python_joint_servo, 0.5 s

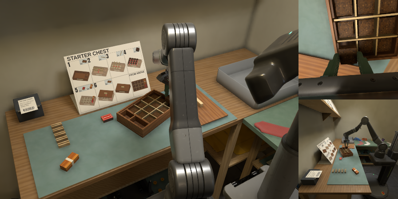R joints 21 49 70 0 61 49, 582 -272 942, 0 1 -100, 94 33 0, 39. Torso joints 485. Base. Camera -312 363 1741, 69 -40 -60, -48 -88 2
arm.servo_j([0.370, 0.858, 1.218, 0.005, 1.065, 0.862])
arm.gripper.move(0.039)
torso.move(0.485)
base.move(0.000, 0.000, 0.000)

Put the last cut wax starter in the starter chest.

arm.servo_j([0.369, 0.860, 1.216, -0.004, 1.067, 0.862])
arm.gripper.move(0.029)
